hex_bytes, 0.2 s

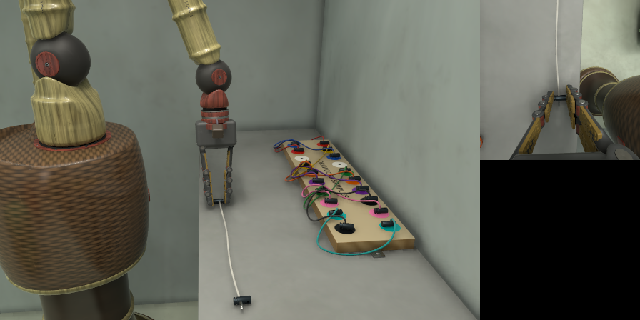R -53 447 884, 3 98 -17, -99 0 -16, 28. Base. Camera 475, 0 37 93, 100 0 0

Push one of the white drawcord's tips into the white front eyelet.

8007FC7918138B77FDCE3800800800
